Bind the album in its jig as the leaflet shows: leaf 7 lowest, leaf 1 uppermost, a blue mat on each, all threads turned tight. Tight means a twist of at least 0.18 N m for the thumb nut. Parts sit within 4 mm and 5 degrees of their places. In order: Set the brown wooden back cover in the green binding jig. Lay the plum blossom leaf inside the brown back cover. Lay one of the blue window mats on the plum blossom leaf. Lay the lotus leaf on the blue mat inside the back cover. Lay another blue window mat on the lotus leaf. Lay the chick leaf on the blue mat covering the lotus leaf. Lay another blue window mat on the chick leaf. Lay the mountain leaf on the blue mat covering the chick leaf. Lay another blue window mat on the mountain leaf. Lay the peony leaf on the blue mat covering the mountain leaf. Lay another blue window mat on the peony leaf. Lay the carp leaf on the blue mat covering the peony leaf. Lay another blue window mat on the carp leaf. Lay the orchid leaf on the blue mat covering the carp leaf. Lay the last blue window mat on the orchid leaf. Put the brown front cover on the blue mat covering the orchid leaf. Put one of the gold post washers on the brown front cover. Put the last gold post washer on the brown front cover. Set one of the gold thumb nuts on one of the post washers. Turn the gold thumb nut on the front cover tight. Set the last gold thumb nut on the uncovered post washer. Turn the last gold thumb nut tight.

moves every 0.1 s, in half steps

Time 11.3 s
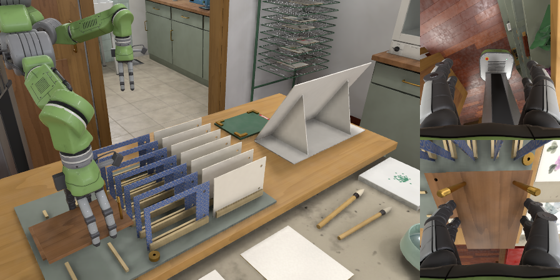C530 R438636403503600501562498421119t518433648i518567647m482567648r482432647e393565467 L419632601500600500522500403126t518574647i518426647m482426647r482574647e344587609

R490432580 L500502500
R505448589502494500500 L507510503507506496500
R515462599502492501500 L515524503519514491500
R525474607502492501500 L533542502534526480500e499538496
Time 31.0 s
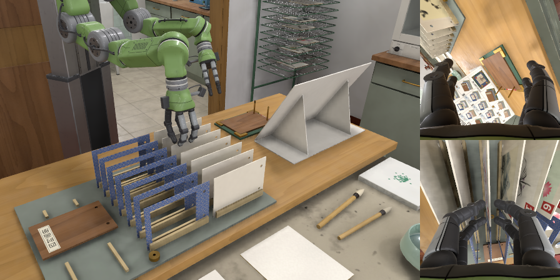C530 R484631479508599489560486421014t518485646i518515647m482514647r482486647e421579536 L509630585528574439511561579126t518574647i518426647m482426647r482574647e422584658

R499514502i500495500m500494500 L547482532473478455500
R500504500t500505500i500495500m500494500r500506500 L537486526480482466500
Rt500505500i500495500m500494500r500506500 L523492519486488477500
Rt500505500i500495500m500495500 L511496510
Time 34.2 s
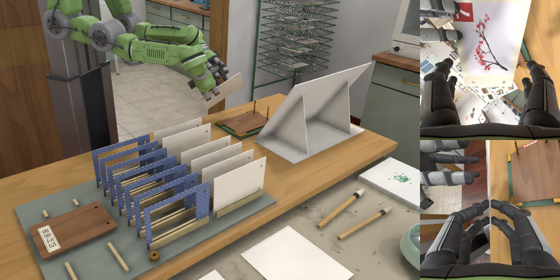C530 R503631569521572566553549430000t518494646i518507646m482507647r482494647e417575554 L518627591554553435518569571126t518574647i518426647m482426647r482574647e413588661

hold
hold
R496500499
Re498544499 Le500528500
Ri500478488
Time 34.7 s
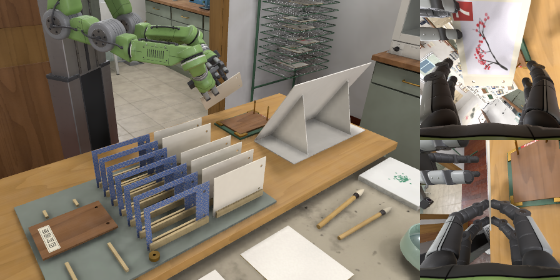C530 R502631569522572566553548430000t518494646i518507646m482507647r482494647e417575554 L518627591554553435518569571126t518574647i518426647m482426647r482574647e412590661

hold
R498498500
L501502496
L508510484
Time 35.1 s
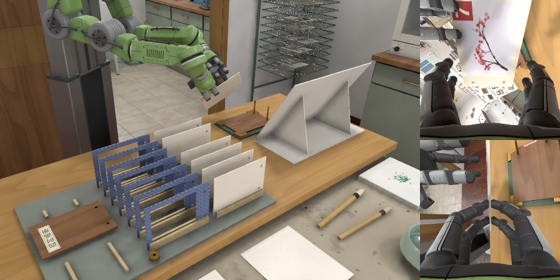C530 R502631569522572566553548430000t518494646i518507646m482507647r482494647e417575554 L518628590554553435518569571126t518574647i518426647m482426647r482574647e413592661

L514516474498502500500
L516518474
L514514480498502500500
L505508488
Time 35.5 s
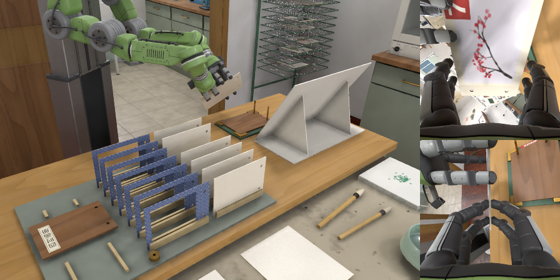C530 R503631569521572566553549430000t518494646i518507646m482507647r482494647e417575554 L522631585553553433519569570126t518574647i518426647m482426647r482574647e418594659

L501502496t500495500i500505500m500505500r500495500
L498498500
Lt500496500i500505500m500505500r500495500
Lt500497500i500499500m500499500r500501500
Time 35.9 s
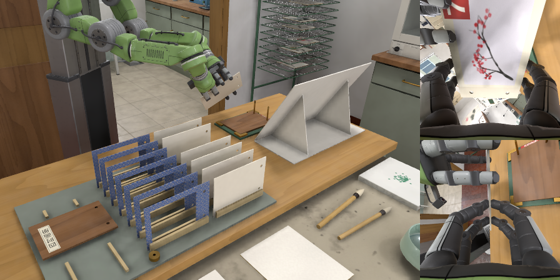C530 R502631569522572566553548430000t518494646i518507646m482507647r482494647e417575554 L522631585553553433519569570123t518569647i518430646m482430646r482570646e419594659

Lt500495502i500510503m500510503r500490503
Lt500488504i500522505m500522505r500479505
Lt500481504i500532504m500532504r500469504
Li500530504m500530504
Rt500508496i500489495m500487494r500513494 Lm500529504
R498498499t500501500i500499500m500499500r500501500 Lr500471504
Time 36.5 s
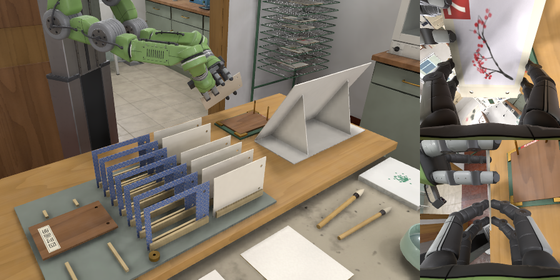C530 R502631569521572566553548430000t518493646i518507646m482507647r482493647e417575554 L522631585553553433519569570119t518568648i518433647m482433647r482568647e419594659

R498496499t500499500i500501500m500501500r500499500e500508500
R498496499t500499500i500501500m500501500r500499500
R497494495t500498499i500502499m500501499r500498499
R496488491t500498499i500502499m500502499r500498499
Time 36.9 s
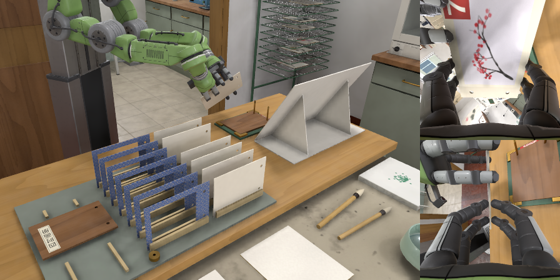C530 R502630568522572566553548430003t518491646i518509646m482509647r482491647e417576553 L522631585553553433519570569119t518568648i518433647m482433647r482568647e419595659

R486486477498500500500t500494500i500506500m500507499r500493499 L500502498502498501500
R475482455493498504500t500495501i500505501m500506500r500494500 L503502495506496507500
R463482429487494505500m500504500 L510506489512490518500
R449486405481492507500 L520512481519482528500
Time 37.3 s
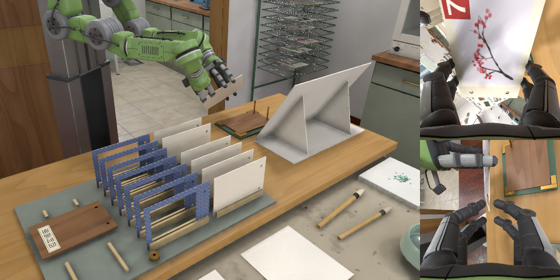C530 R497627556519576562553545428013t518485647i518514647m482515646r482485647e416573551 L523633583551561439509566574119t518568648i518433647m482433647r482568647e422594658

R438492394478492509500 L527514475525476537500
R429496390476492510500 L530516472530472540500
R425496390475494508500 L532518472531472544500
R421496391475494506500 L532518472531470544500
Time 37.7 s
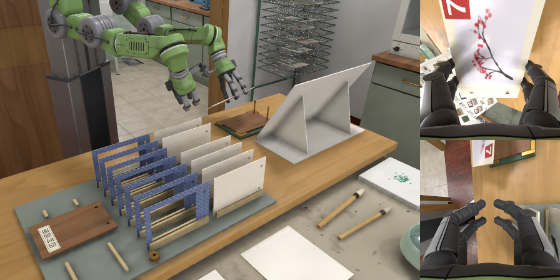C530 R482626533512586549554535424013t518485647i518514647m482515646r482485647e412570548 L530638578538585463476548585119t518568648i518433647m482433647r482568647e439588647

R422494397477494506500 L531516474531472544500
R423494401477494506500 L529518475529472543500
R426496406477494506500 L529518477528474539500
R427498410477496506500 L527514477525476535500
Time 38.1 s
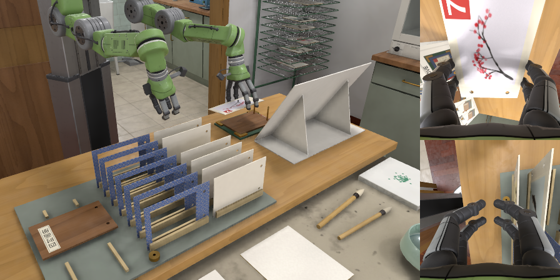C530 R467625512508593535556524421013t518485647i518514647m482515646r482485647e408572545 L536643573516598488450518584119t518568648i518433647m482433647r482568647e461577629

R425498411476496504500e492502494 L526510479522480534500e599444423
R421498410474496504500e490498494 L521506485516484525500e578458440
R416496405472496503500e493498496 L514500490510490516500e554468460
R412498406470496503500 L503498497504494507500
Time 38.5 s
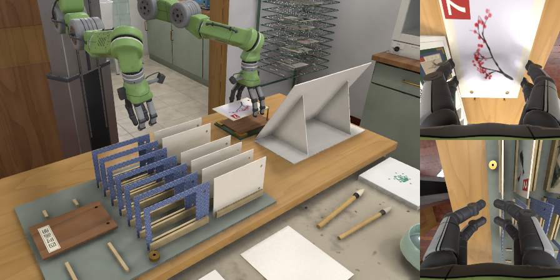C530 R451625491506598518558511419013t518485647i518514647m482515646r482485647e404572544 L539645571500600500440499580119t518568648i518433647m482433647r482568647e478568617

R408502409470496503500
R411504412472496503500 L499496502500500498500
R419504419474496502500
R440502436478496501500
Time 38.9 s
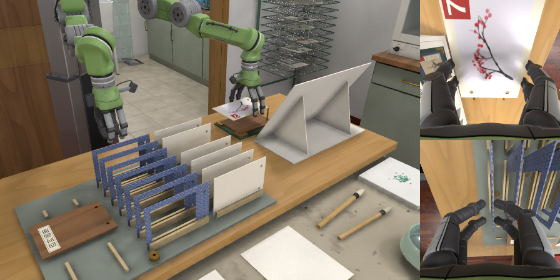C530 R433626473505600500560497420013t518485647i518514647m482515646r482485647e399577542 L539645571500600501439500579119t518568648i518433647m482433647r482568647e479567616

R462502460484498502500
R481500482
hold
R499498502
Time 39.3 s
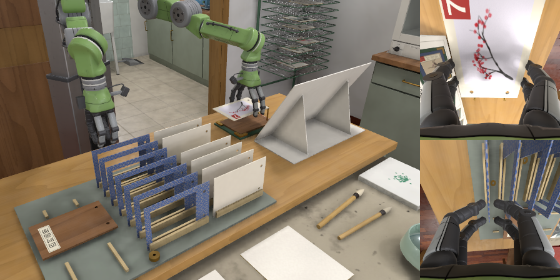C530 R430627469504600495561494421013t518485647i518514647m482515646r482485647e398579542 L539645570500600500439500579119t518568648i518433647m482433647r482568647e479567616

hold
hold
hold
R500498502
R501498504
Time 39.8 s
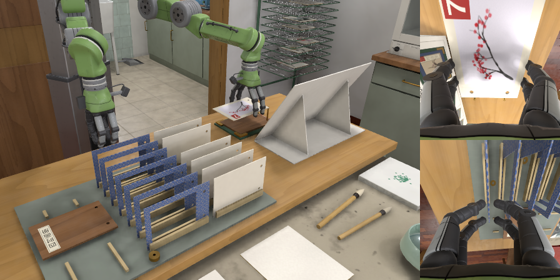C530 R430627469504600495561494421013t518485647i518514647m482515646r482485647e398579542 L539645570500600500439500579119t518568648i518433647m482433647r482568647e479567616

hold
hold
hold
R499504502 L506498509
R499514502e501500498 L514500517499500502500e515504503
